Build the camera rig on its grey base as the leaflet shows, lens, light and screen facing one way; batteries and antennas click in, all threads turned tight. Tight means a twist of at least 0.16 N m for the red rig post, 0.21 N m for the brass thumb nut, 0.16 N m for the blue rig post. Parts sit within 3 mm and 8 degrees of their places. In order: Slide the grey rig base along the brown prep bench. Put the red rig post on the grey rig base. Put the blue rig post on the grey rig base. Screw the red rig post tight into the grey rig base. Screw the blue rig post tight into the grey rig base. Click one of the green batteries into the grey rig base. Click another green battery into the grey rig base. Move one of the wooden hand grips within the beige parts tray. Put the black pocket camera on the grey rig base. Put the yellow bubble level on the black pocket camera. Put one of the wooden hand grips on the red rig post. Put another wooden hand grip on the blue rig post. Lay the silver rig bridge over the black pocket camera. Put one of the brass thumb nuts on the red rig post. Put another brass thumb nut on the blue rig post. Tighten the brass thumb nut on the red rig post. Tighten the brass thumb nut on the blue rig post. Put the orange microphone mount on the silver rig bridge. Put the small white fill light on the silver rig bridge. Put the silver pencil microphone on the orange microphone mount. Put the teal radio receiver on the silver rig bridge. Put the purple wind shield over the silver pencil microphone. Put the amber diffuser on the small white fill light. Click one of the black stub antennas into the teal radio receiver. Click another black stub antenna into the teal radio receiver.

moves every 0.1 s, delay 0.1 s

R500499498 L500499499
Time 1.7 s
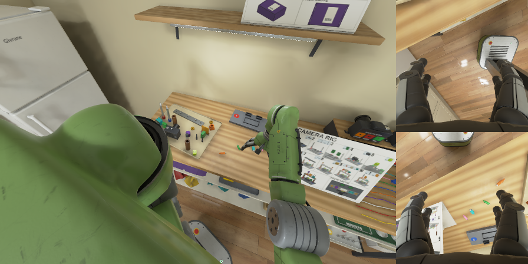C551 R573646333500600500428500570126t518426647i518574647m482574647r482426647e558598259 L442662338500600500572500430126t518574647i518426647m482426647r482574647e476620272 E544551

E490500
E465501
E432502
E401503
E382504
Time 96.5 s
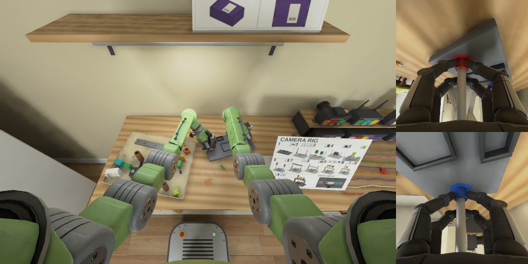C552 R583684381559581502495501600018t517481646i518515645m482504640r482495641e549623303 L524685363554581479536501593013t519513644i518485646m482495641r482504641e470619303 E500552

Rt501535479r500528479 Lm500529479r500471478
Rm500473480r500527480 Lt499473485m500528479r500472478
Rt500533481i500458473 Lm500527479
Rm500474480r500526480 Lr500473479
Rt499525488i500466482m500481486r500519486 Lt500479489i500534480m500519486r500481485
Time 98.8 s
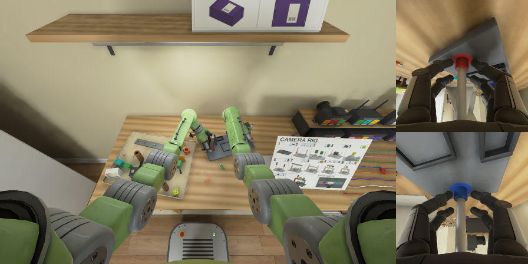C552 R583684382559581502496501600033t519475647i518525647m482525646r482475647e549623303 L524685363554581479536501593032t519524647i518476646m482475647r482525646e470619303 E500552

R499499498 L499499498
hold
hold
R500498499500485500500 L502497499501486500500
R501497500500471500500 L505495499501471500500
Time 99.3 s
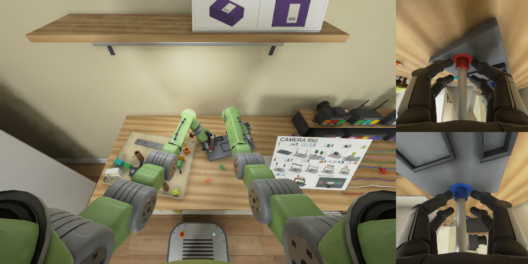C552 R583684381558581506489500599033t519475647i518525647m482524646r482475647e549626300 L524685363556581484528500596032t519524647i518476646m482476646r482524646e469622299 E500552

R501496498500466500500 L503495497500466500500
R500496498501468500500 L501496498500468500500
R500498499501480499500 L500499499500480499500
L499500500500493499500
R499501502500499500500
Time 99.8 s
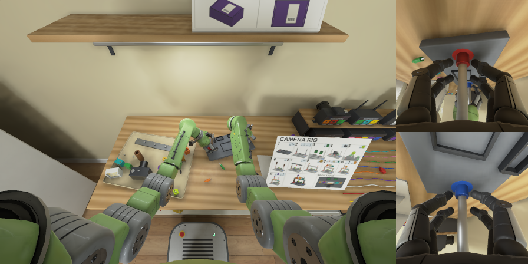C552 R583683384550581531448500585033t519475647i518525647m482524646r482475647e551636287 L525683365558581509485500599032t519524647i518476646m482476646r482524646e466633286 E500552

R499501501
hold
Rt500503500i500497500m500498501r500503500 Lt500497500i500502500m500503500r500498500
R499499497t500509500i500491500m500493501r500508500 L500500497t500491500i500508500m500508500r500492500
R499501498t500513500i500487500m500489500r500512500 L501501498t500488500i500512500m500512500r500489500
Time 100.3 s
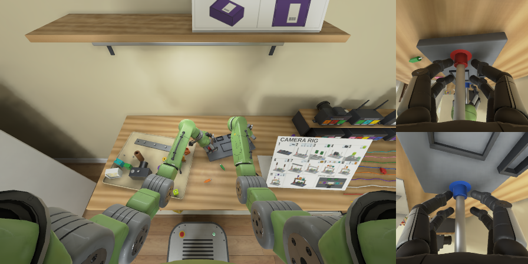C552 R583684383550581531448500585028t519478647i518522647m482522647r482477647e551636286 L525684365558581509485500599027t519521647i518478646m482478647r482522646e466633285 E500552

Rt500506500i500489500m500488500r500512500 Lt500489500i500512500m500511500r500488500
Rt500509496i500488495m500489495r500511496 L500501500t500494497i500509497m500507497r500493497
Rt500522488i500471483m500475485r500524485 Lt500481490i500527486m500522488r500479488
Rt500534480i500458470m500464473r500535474 Lt500470482i500543472m500534476r500467477
Rt500534480i500458471m500470478 Lt500468481i500545469m500533476r500468477
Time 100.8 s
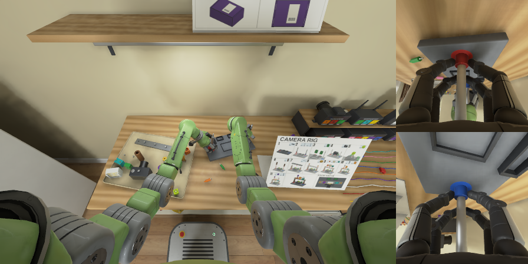C552 R583684383550581531448500585020t519481647i518517646m482505641r482494641e551636286 L525684365558581509485500599020t519517646i518481647m482495642r482506642e466633285 E500552

R499499500500502500500t500536480i500456471m500470480r500530480 L500499499500502500500t500466481i500547469m500531479r500469479
R499499500500510500500t500535480 L500499499500510500500m500530479
R500499499500518500500 L500499499500518500500
R500499499500523500500 L500499498500522500500
R500499499500524500500 L500500498500523500500
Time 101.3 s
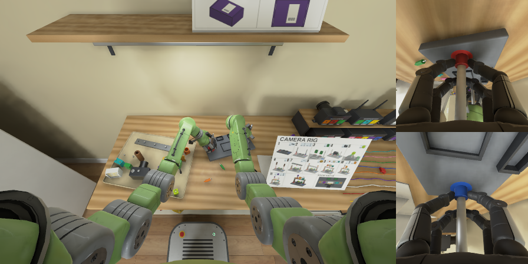C552 R583684382555581518468500595017t519482646i518516645m482504641r482495641e550632293 L525684364558581496507500600018t520515646i518481646m482496641r482505641e468628293 E500552

R502499499501524499500 L500500497500523500500
R502499499501522500500 L502500497500522500500
R505498500500514499500t499532482i500460474m500470479r500530479 L505499497500514500500i500542471
Rt499526485i500460472
hold
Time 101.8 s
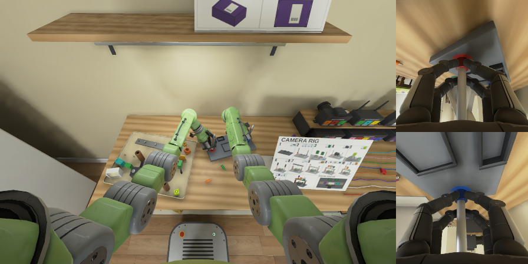C552 R583684381559581501497501600007t520489643i518512645m482504641r482495641e550623303 L525684363554581479536500593007t520509644i518487645m482496641r482505641e471619302 E500552

hold
L505499497
hold
R501499498500500500500 L501499498500500500500
hold
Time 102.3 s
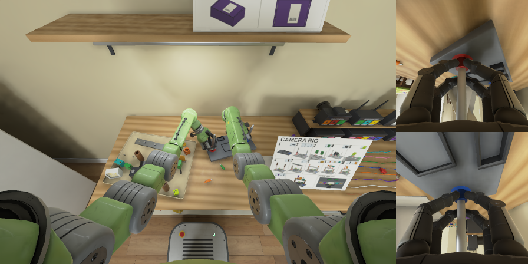C552 R582684381558581501497501600007t520490643i518512645m482504641r482495641e550623303 L525684363554582479536500593006t520509644i518487645m482496641r482505641e471619302 E500552

hold
hold
R500499498500500500500 L500499498500500500500
hold
Rm500471479r500529479 Lr500470479
Rm500472479r500528479 Lm500529478r500471479
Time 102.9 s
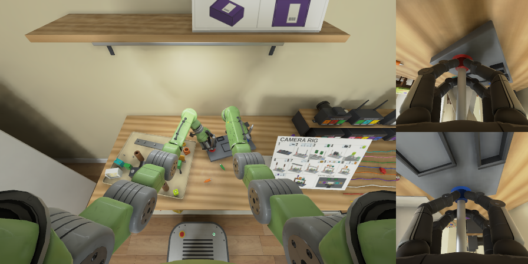C552 R581684381557582501497501600006t520490643i518512645m482504641r482495641e549623304 L524684363553582479536501593006t520509644i518487645m482496641r482505641e470619303 E500552

R500499498500500500500 L499499498t498474484m500528479r500472479
Rm500473479r500527479 Lm500527479
Rm500474479 Li500540472r500473479
Rr500526479 Lm500526479r500474479
Rm500475480r500525480 Lm500525479
Rt499522488i500465477m500481485r500520484 Lt499478487i500536477m500520484r500480484
Rt499507497i500483491m500499498r500502497 Lt499493496i500518491m500502497r500498497
Rt499491502i500505500m500520505r500481505 Lt499510502i500496500m500480505r500520505
Rt499486503i500512501m500527507r500474506 Lt499515503i500488502m500473507r500526507
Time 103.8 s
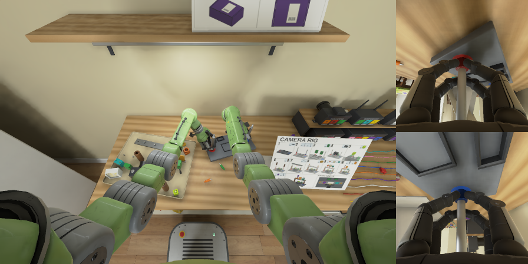C552 R581684381557582501497501600007t520490643i518512645m482506640r482494640e549622304 L524684363553582479536501593006t520510644i518487645m482494640r482506640e470619303 E500552

Rt499484504i500515502m500523507r500476507 Lt499517503i500485502
Ri500512502m500511503r500488503 Lt499511502i500489502m500488503r500512503
Rt499497501i500504501m500502501r500498501 Lt499503500i500496500m500498500r500502500
Rt500501500m500498500r500502500 Lt500499500m500502500r500498500
R499498499r500503500 Lm500503500r500497500
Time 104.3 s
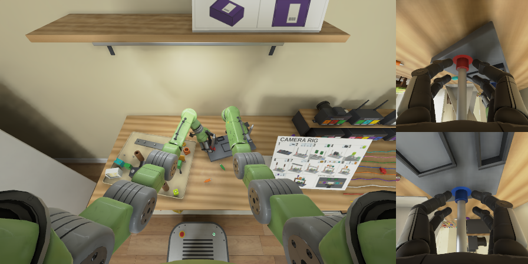C552 R581684381557582501497501600036t518474647i518525647m482529647r482470647e549623304 L524684363553582479536501593035t518526647i518475646m482470647r482530646e470619303 E500552

Rm500498500r500503500 Lm500503500r500497500
Rm500498500 Lt500499500
Rr500502500 Lm500502500r500498500
hold
Rm500499500
Rm500499500r500501500 Lm500501500r500499500
hold
Rm500499500r500501500 Lm500501500r500499500
R501499499501491499500 L501498499500491499500
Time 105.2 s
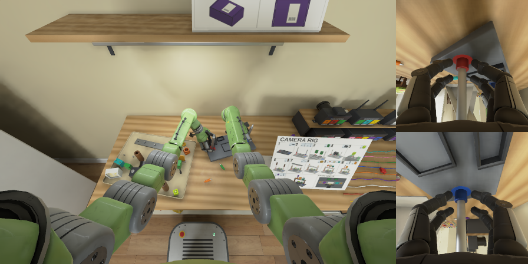C552 R581684382557582501497501600034t519475647i518525647m482525647r482475647e549622304 L524684363553582479536501593033t518524647i518475646m482475647r482525646e470619303 E500552

R504498499501477498500 L504497499500477499500
R504497498501469499500 L503497497500468499500
R502496498501466500500 L502497497501466499500
R500498499501474499500 L500499499501474499500
hold
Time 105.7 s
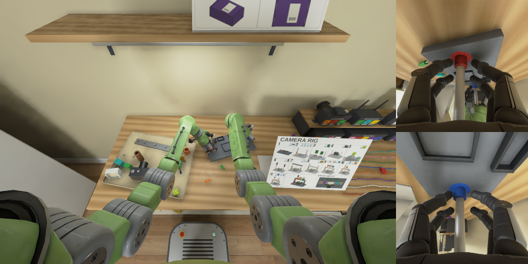C552 R583683383551581528452500588034t519475647i518525647m482525647r482475647e551636287 L525683364558581506490500599033t518524647i518475646m482475647r482525646e466632286 E500552

R500500501500498500500 L500501501500498500500
hold
L499500500
L499498498500500500500
R499498498
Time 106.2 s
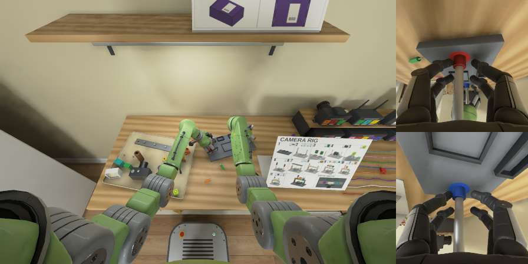C552 R582683383550581531448500585034t519475647i518525647m482525647r482475647e551636286 L525684364558581509485500599034t518524647i518475646m482475647r482525646e466632284 E500552

L500497498
L500493499
L500490499
L503493498
L505499496
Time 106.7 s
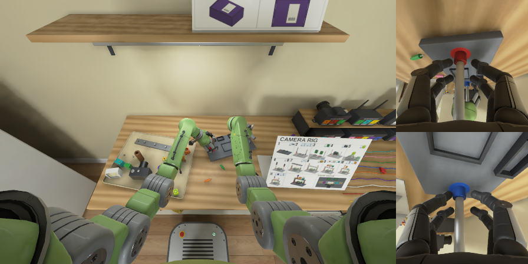C552 R582684383550581531448500585034t519475647i518525647m482525647r482475647e551636286 L525681365558581509484500599034t518524647i518475646m482475647r482525646e466632285 E500552

L504505497
L501509498
L499507499
hold
hold
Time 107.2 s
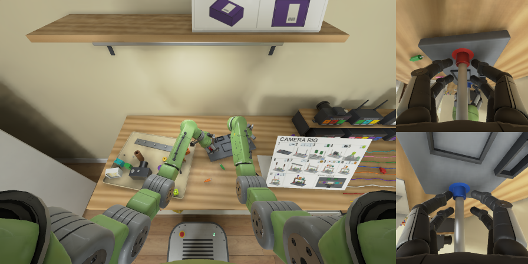C552 R582683383550581531448500585034t519475647i518525647m482525647r482475647e551636286 L527684364558581509485500599034t518524647i518475646m482475647r482525646e466633284 E500552

hold
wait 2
L501499499
L501499500
hold
hold
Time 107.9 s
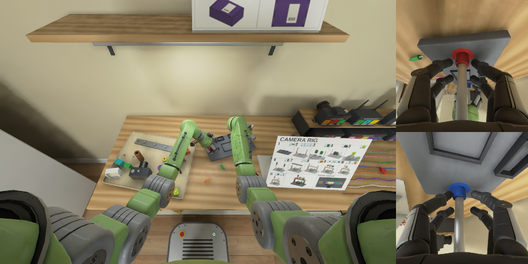C552 R582683383550581531448500585034t519475647i518525647m482525647r482475647e551636286 L527684364558581509485500599034t518524647i518475646m482475647r482525646e467632285 E500552

R500498499
R500493499
R500489499
R503492498
R506498498
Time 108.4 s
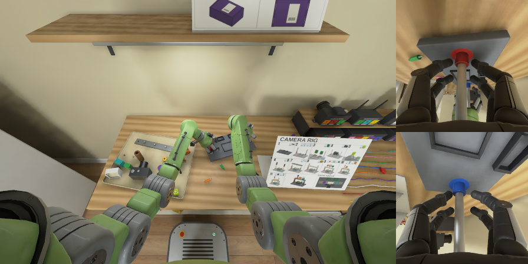C552 R584681383550581531448500585034t519475647i518525647m482525647r482475647e552636286 L527684364558581509485500599034t518524647i518475646m482475647r482525646e467632285 E500552

R504505499
R501509499
R499507498
hold
R499499499
